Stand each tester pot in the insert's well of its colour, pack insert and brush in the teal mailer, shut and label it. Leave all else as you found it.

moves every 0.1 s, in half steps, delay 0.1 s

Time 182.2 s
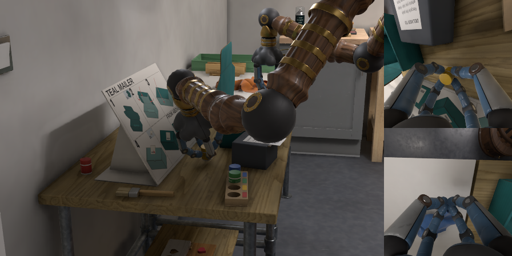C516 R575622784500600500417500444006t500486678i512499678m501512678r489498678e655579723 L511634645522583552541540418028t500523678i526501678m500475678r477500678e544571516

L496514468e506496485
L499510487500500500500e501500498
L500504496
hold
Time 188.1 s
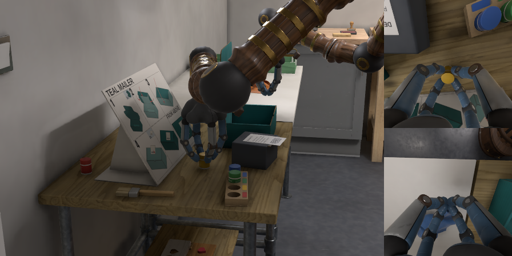C516 R575622784500600500417500444006t500486678i512499678m501512678r489498678e655579723 L511635639500600500537500407029t500524680i524500680m500475679r475500680e522561535

Lt500491495i484500493m500513493r516500493
Lt500489494i482499491m500515492r517500491
hold
hold
Lt500491495i483500491r516500492
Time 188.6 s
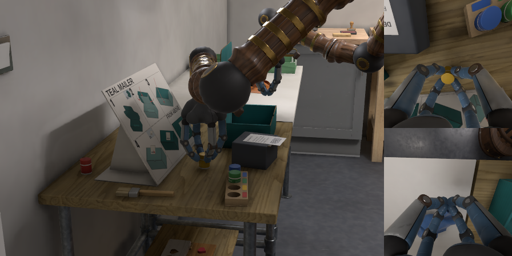C516 R575622784500600500417500444006t500486678i512499678m501512678r489498678e655579723 L511635639500600500537500407027t500523678i523500679m500476679r477499679e522561535

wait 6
L503496499
L503490499
L502476494
L506450487e486480492
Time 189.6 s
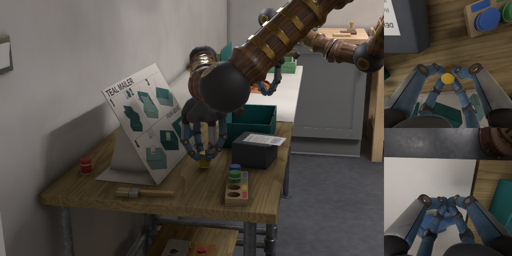C516 R575622784500600500417500444006t500486678i512499678m501512678r489498678e655579723 L511634639500600500537500407027t500523678i523500679m500476679r477500679e522560535

L512434466499496497500
L525440426497486492500
L536454396496480489500
L542462383497480488500
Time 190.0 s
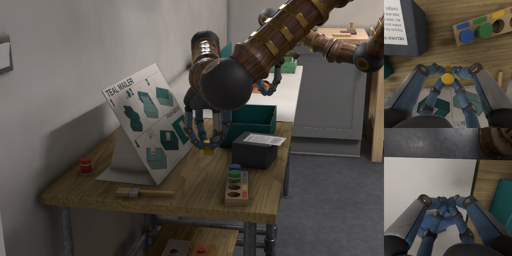C516 R575622785500600499417500444006t500486678i512499678m501512678r489498678e655579723 L515622628503600500543498410027t500523678i523500679m500476679r477500679e522557527

L543468381497480488500e553490403
L544476384495480487500
L542494387494480484500e554472406
L533528394496478485500e527432407
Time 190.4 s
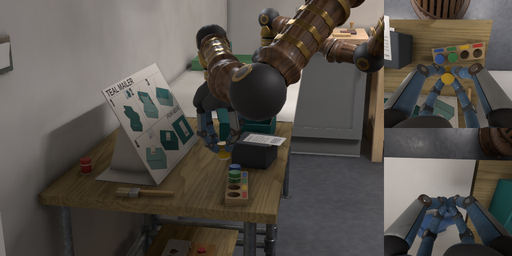C516 R575622784500600500417500444006t500486678i512499678m501512678r489498678e655579723 L524616602512599499556493417027t500523678i523500679m500476679r477500679e535556504

L519544415495480487500e514432428
L507528453e507468468
L504508486e500494496
Le494500504
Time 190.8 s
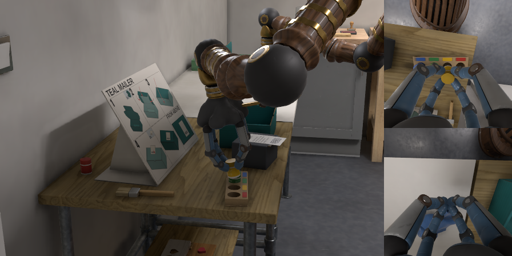C516 R575622784500600500417500444006t500486678i512499678m501512678r489498678e655578724 L528622588519598499564487424027t500523678i523500679m500476679r477500679e541545488

hold
hold
hold
hold
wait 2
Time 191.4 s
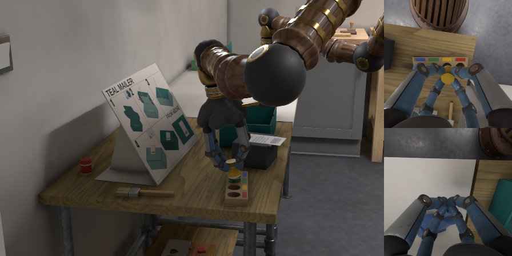C516 R575622784500600500417500444006t500486678i512499678m501512678r489498678e655579723 L528622588519598498563486424027t500523678i523500679m500476679r477500679e541545488

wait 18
L504514502
L507530503
L506530502
L504522502
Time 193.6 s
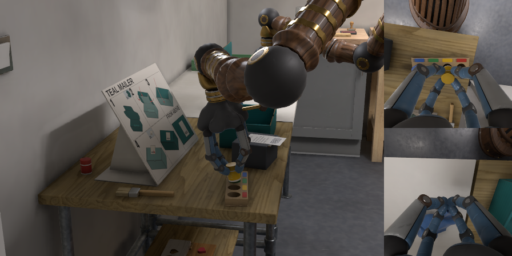C516 R575622784500600500417500444006t500486678i512499678m501512678r489498678e655579723 L528626588519598498563486424027t500523678i523500679m500476679r477500679e541546489

L502516501
L502510501
L498504499
L494502499501500503500
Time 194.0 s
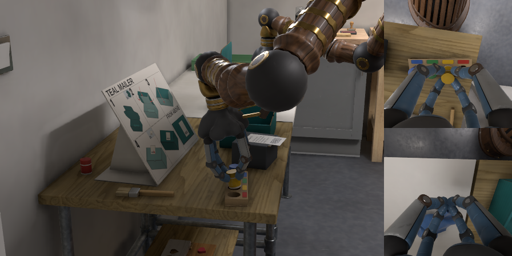C516 R575622784500600500417500444006t500486678i512499678m501512678r489498678e655579723 L528630588519598498563486424027t500523678i523500679m500476679r477500679e542548490

L501502498502500512500
L512504498502500520500
L516506498502500525500t500492496i483501491m500515492r515500493
L516510498503500523500
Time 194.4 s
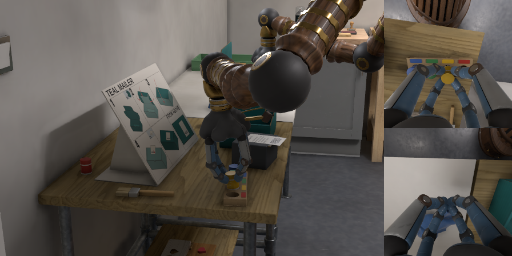C516 R575622784500600500417500444006t500486678i512499678m501512678r489498678e655579723 L528631588511599499564492424027t500523678i523500679m500476679r477500679e544548488

L512514498501500513500
L506516501500500504500
L502512501
hold
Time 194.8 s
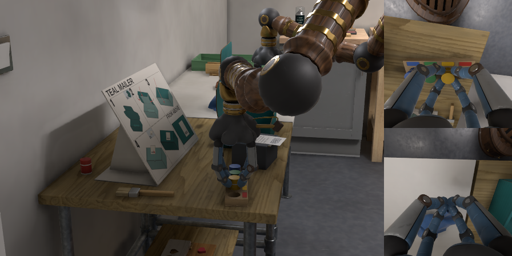C516 R575622784500600500417500444006t500486678i512499678m501512678r489498678e655579724 L530634588500600500565500424027t500523679i523501679m500476678r476500679e547549486

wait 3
Lt500495498i490500495m500508496r509499496
Lt500499500i499500500m500501500r501500500
Lt500501500i501500500m500499500r499500500
Lt500502500i501500500m500499500r498500500
Lt500502499i502500499m500498499r498500499
L503500499t500503500i502500500m500497500r497500500
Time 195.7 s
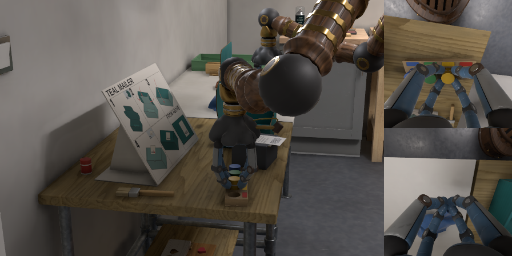C516 R575622784500600500417500444006t500486678i512499678m501512678r489498678e655579724 L530634588500600500565500424030t500525679i525501680m500475679r475500680e547549486

Lt500508500i510500499m500491500r492500500
Lt500511500i513499500m500488501r489500500
Li510499500m500491501
hold
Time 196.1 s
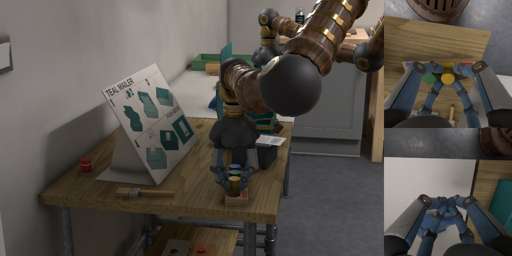C516 R575622784500600500417500444006t500486678i512499678m501512678r489498678e655579724 L530635588500600500565500424045t500533679i532501679m500468678r468500679e548549486

hold
hold
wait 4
L501490498
L501476498
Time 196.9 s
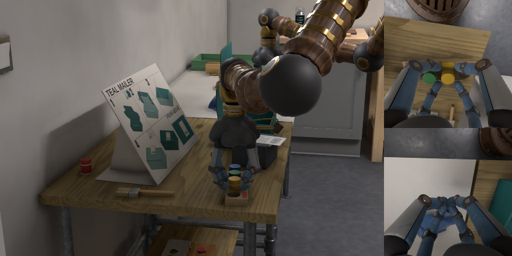C516 R575622784500600500417500444006t500486678i512499678m501512678r489498678e655579723 L530635588500600500565500424054t500537679i537500679m500463679r463500679e548549486

L500458500
L500436500
L478430490500506500500
L438446473500518500500
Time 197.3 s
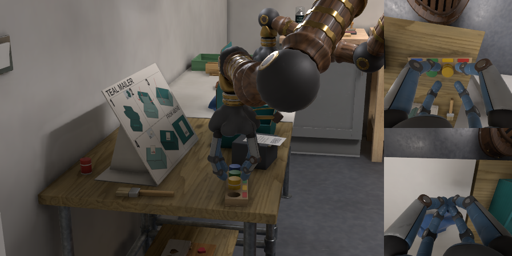C516 R575622784500600500417500444006t500486678i512499678m501512678r489498678e655579723 L529625588500600500565500424054t500537679i537500679m500463679r463500679e546546485

L406464460498526499500
L392474453500530500500
L388478456500530500500
L388478461500530500500
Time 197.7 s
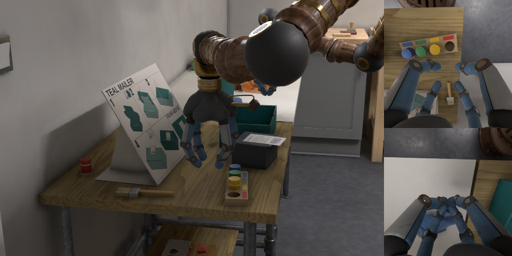C516 R575622784500600500417500444006t500486678i512499678m501512678r489498678e655579724 L511616580500600500550500413054t500537679i537500679m500463679r463500679e540533481

L386478471502532501500
L383480482501532503500
L382480497499532502500
L382480512499532502500
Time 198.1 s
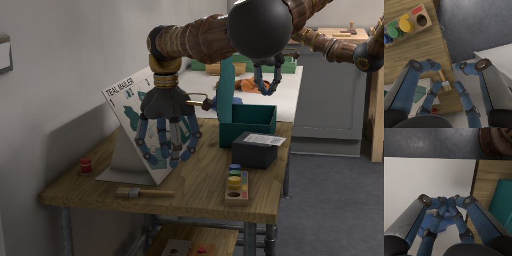C516 R575622784500600500417500444006t500486678i512499678m501512678r489498678e655579723 L485612574501600500527500404054t500537679i537500679m500463679r463500679e532522483

L385480524501530503500e433472560
L389482535501530503500e433476569
L389482539500530504500e434482578
L390482544500530504500e438486584
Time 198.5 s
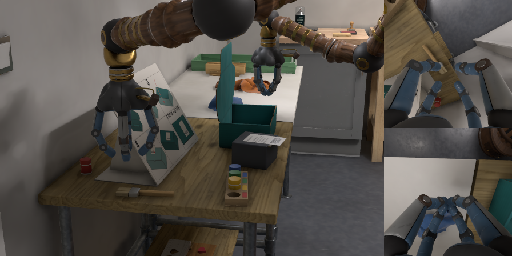C516 R575622784500600500417500444006t500486678i512499678m501512678r489498678e655579723 L458608578502600500503500400054t500537679i537500679m500463679r463500679e518516495

L391484546498530504500e440490594
L393484552498530504500e442490604
L407492564501532503500e445494613
L428502586500536504500e452502621
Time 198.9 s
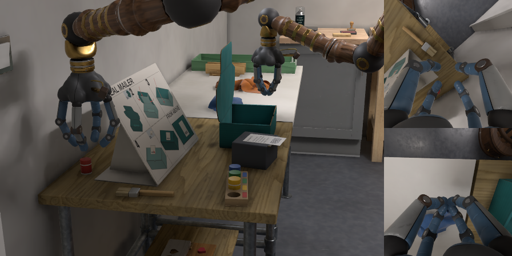C516 R575622784500600500417500444006t500486678i512499678m501512678r489498678e655579723 L433605589502600500480500402054t500537679i537500679m500463679r463500679e504513515

L457514604500536504500e464512619
L490522613498534504500e472512614
L511532611498532504500
L518544604500530504500
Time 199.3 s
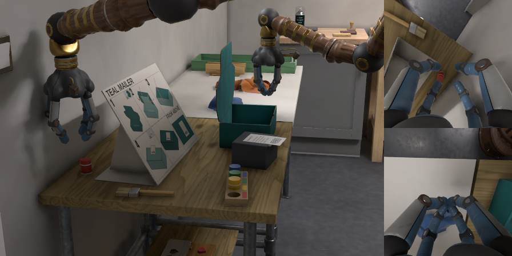C516 R575622784500600500417500444006t500486678i512499678m501512678r489498678e655579723 L422609614502600500452501413054t500537679i537500679m500463679r463500679e495514545

L518554580500522504500
L512562542
L509554515
L504526502
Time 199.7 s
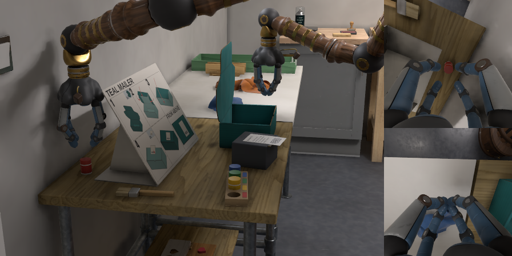C516 R575622784500600500417500444006t500486678i512499678m501512678r489498678e656579723 L425619628501600500441500420054t500537679i537500679m500463679r463500679e496520556

L503504497
L503498497500500500500
hold
hold
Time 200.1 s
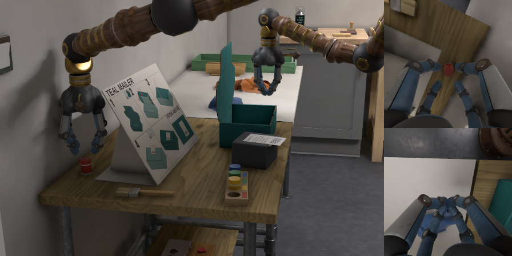C516 R575622784500600500417500444006t500486678i512499678m501512678r489498678e656579723 L425623628500600500441500419054t500537679i537500679m500463679r463500679e496522557

hold
hold
hold
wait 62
L498516510509532508500t500496501i495500500m500505500r505500500e503508497
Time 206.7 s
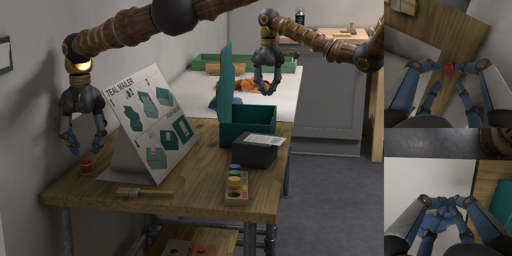C516 R575622784500600500417500444006t500486678i512499678m501512678r489498678e656579723 L425623628500600500441500419054t500537679i537500679m500463679r463500679e496522557

L494536519515558515500i494500500m500506500e509522489
L497544512510540511500t500495500i494500500r506500500e513532501
L503544503504514506500t500494500i494500500m500506500r506500500e509528515
L504534502t500494500i494500500m500506500r506500500
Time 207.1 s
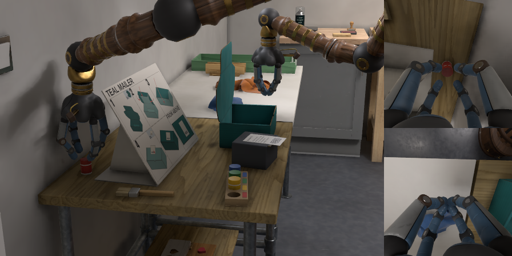C516 R575622784500600500417500444006t500486678i512499678m501512678r489498678e656579723 L423630631495600508421501438046t500533679i532500679m500468679r467500679e498526555

L502522501t500495500i494500500m500506500r506500500
Lt500494499i494500499m500506499r506500499
L503500499t500494499i494500499m500506499r506500499
Lt500495500i494500500m500506500r506500500
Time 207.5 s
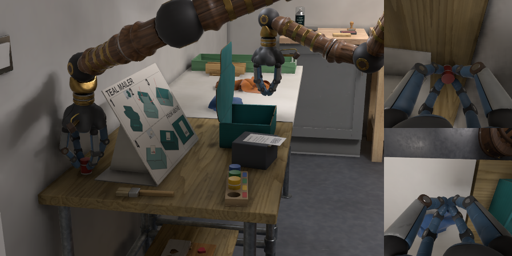C516 R575622784500600500417500444006t500486678i512499678m501512678r489498678e656579723 L423636631494599508421500439032t500526679i526500679m500474679r474500679e499529557

Lt500499499i496500498m500504498r503500498
Lt500495497i491500495m500509495r509500495
Lt500491494i486500491m500514491r514500491
L503492499t500490495i485500492m500514492r515500492
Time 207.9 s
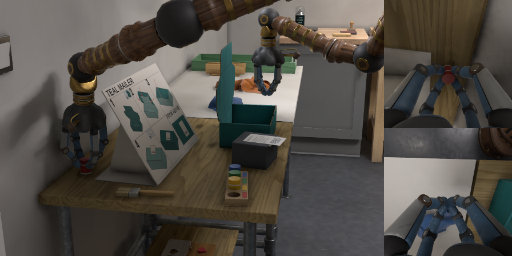C516 R575622784500600500417500444006t500486678i512499678m501512678r489498678e656579723 L423636631494599508421500439028t500524679i524500679m500477679r476500679e499529557

L503480497r514500493
L501456492500498500500i486500493
L501436478501494498500
L495432441499482497500e495466452
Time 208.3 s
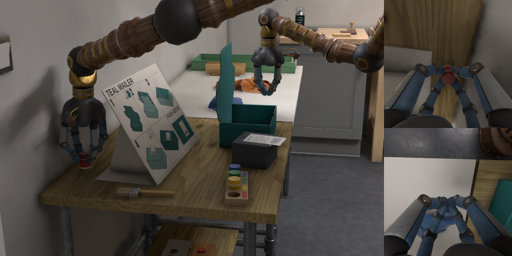C516 R575622784500600500417500444006t500486678i512499678m501512678r489498678e656579723 L423629630493599508421500438027t500524678i523500678m500477678r476500678e498527554

L491442409497472497500e498466438
L490450391497466497500e503472434
L495454387495462496500e510476432
L513458388495460496500e515478426
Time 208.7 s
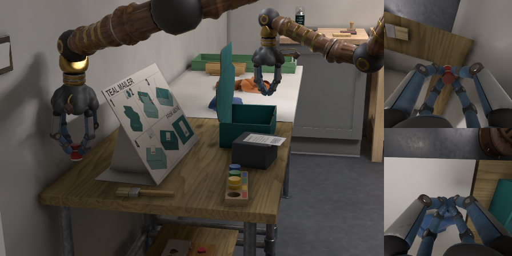C516 R575622784500600500417500444006t500486678i512499678m501512678r489498678e656579723 L421617610493600505437499422027t500524678i523500678m500477678r476500678e498519538

L539464395496458494500e523482416
L567474409496458494500e531488413
L593484427495458496500e536494416
L610494443493462495500e539500425
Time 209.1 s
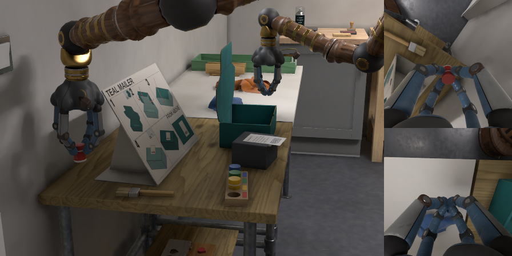C516 R575622784500600500417500444006t500486678i512499678m501512678r489498678e655579723 L431611589495600500465499406027t500524678i523500678m500477678r476500678e504515517

L616500454496464494500e543508431
L617504461496464494500e545510437
L617504461496464494500e544510443
L617502461496466494500e545510447
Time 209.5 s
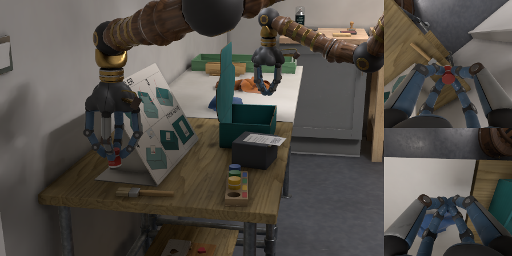C516 R575622784500600500417500444006t500486678i512499678m501512678r489498678e655579723 L456611578498600496492496400027t500524678i523500678m500477678r476500678e515515499

L619502462496466494500e549512447
L620502460496466494500
L619502462496464494500
L618504468496464494500
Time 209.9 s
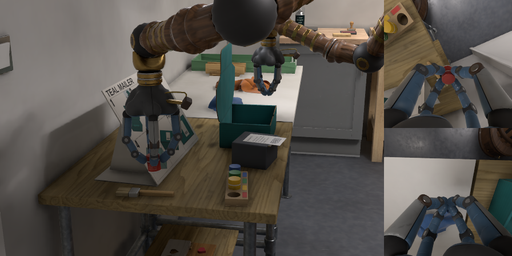C516 R575622784500600500417500444006t500486678i512499678m501512678r489498678e655579723 L482611569501600494519494402027t500524678i523500678m500477678r476500678e528517485

L620506480496464494500e549520467
L621508502494464493500
L620508526494462493500
L614510545496462494500
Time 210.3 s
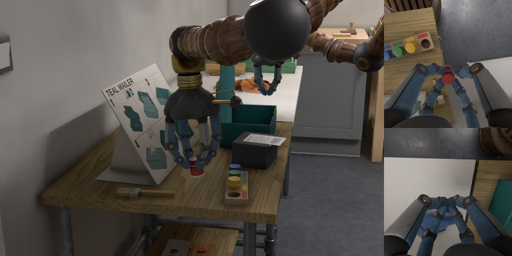C516 R575622784500600500417500444006t500486678i512499678m501512678r489498678e655579724 L508613567506599492545490411027t500524678i523500678m500477678r476500678e540522477

L603518555496466494500
L571536542497478497500
L538550523499490497500
L517536507
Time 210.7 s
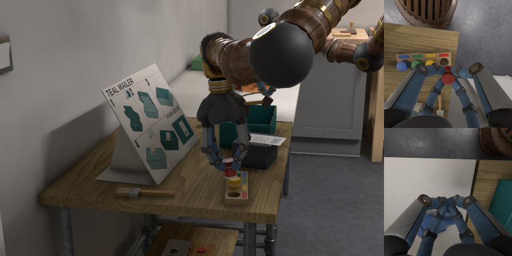C516 R575622784500600500417500444006t500486678i512499678m501512678r489498678e655579724 L526619576510599491563487423027t500524678i523500678m500477678r476500678e542535481

L506512501
hold
hold
hold
hold
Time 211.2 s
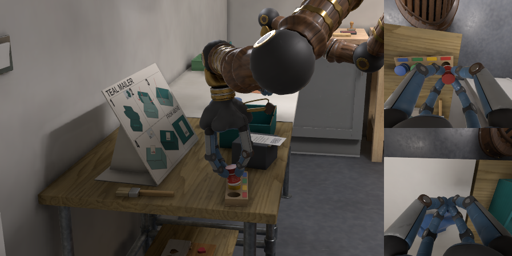C516 R575622784500600500417500444006t500486678i512499678m501512678r489498678e655579724 L527622576511599492563487423027t500524678i523500678m500477678r476500678e543538482

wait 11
Lt500490495m500512494r513499494
hold
hold
hold
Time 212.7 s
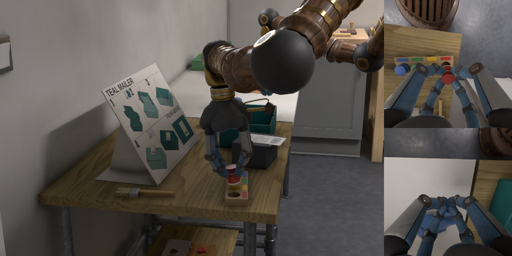C516 R575622784500600500417500444006t500486678i512499678m501512678r489498678e655579724 L527622576511599492563487423027t500524678i523500678m500477678r476500678e543538482

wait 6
L506514502
L508530501
L506530501
L502522501
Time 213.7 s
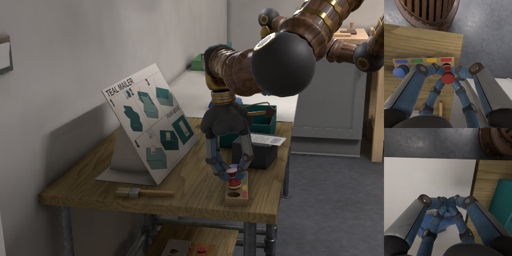C516 R575622784500600500417500444006t500486678i512499678m501512678r489498678e655579724 L528626577511599492563486423027t500524678i523500678m500477678r476500678e544539482

L504516502
L503510499
L498506499
L494502499501498503500
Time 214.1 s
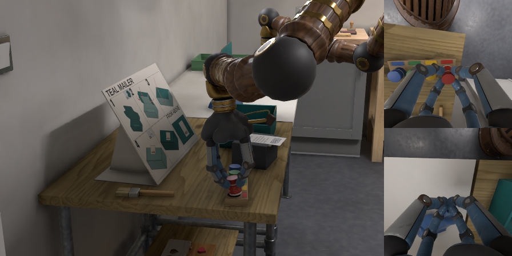C516 R575622784500600500417500444006t500486678i512499678m501512678r489498678e655579724 L528630577511599492563486423027t500524678i523500678m500477678r476500678e544541483

L500502500502498512500
L509504499502500520500
L518508499502500525500e499484491
L518510499500500524500e485476495
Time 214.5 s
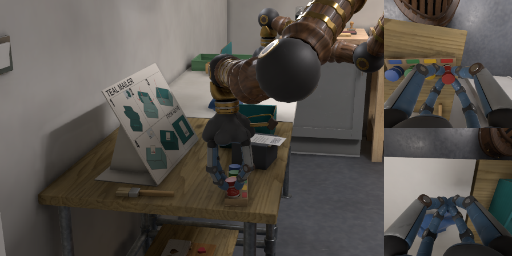C516 R575622784500600500417500444006t500486678i512499678m501512678r489498678e655579724 L528631577501600493564494424027t500524678i523500678m500477678r476500678e546540481

L511514500500500515500e487488501
L506516501
L503512499
hold
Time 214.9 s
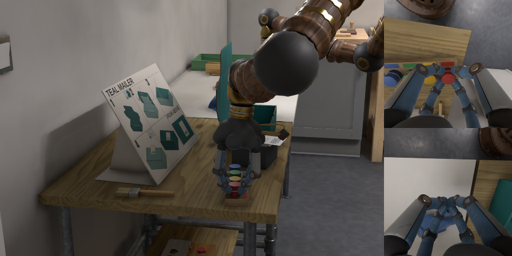C516 R575622784500600500417500444006t500486678i512499678m501512678r489498678e655579724 L529635577492599493565500424027t500524678i523500678m500477678r476500678e545539481

hold
Lr514500493
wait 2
Lt500495498i492500497m500507497r508500497
Lt500499500i499500500m500501500r501500500
Lt500501500i501500500m500499500r499500500
Lt500502500i501500500m500499500r499500500
Lt500502499i502500499m500498499r498500499
Lt500503499i503500499m500497499r497500499
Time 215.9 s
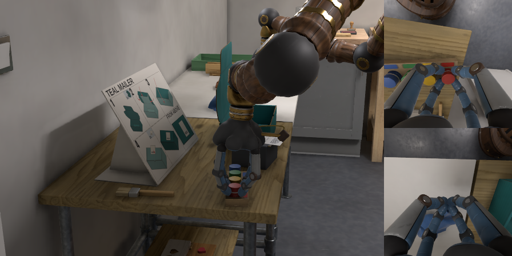C516 R575622784500600500417500444006t500486678i512499678m501512678r489498678e655579724 L529635577492599493565500424031t500526678i525500679m500475679r474500679e545539481

Lt500508500i509500500m500491500r491500500
Lt500513501i514500501m500486501r486500501
Lt500517501i518500501m500483501r483500501
Lt500518500i520500500m500481500r482500500
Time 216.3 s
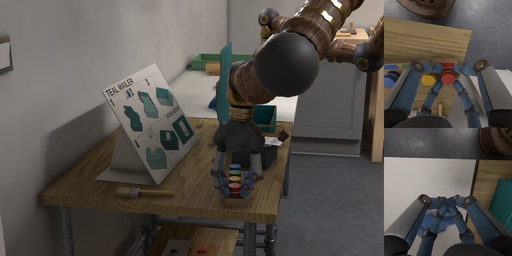C516 R575622784500600500417500444006t500486678i512499678m501512678r489498678e655579724 L529635577492599493565500424051t500536679i534500678m500465679r465500679e545539481

Lt500518500i526500500m500481500r481500500
Lt500518500i531500499m500481500r481500500
Lt500517500i534500498m500482500r481500500
Li530501499m500487500
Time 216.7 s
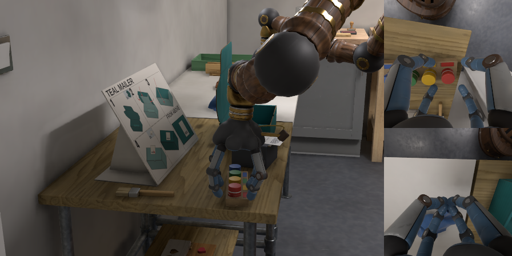C516 R575622784500600500417500444006t500486678i512499678m501512678r489498678e655579724 L529635577492599493565500424096t500559679i559500677m500443679r443500679e545539481

Li508500501
Li493500502
Li488500502
Li491500501
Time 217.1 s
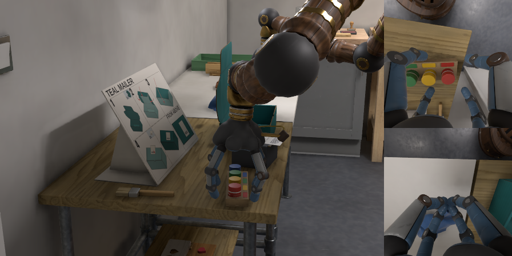C516 R575622784500600500417500444006t500486678i512499678m501512678r489498678e655579724 L529635577492599493565500424114t500567679i574500678m500433679r433500679e545539481

hold
hold
L502490501
L502476501
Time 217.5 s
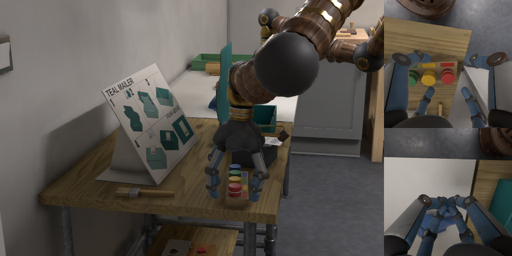C516 R575622784500600500417500444006t500486678i512499678m501512678r489498678e655579724 L529635577492599493565500424114t500567679i568500679m500433679r433500679e545539481

L501470498
L501476498
L503484499
L503486499
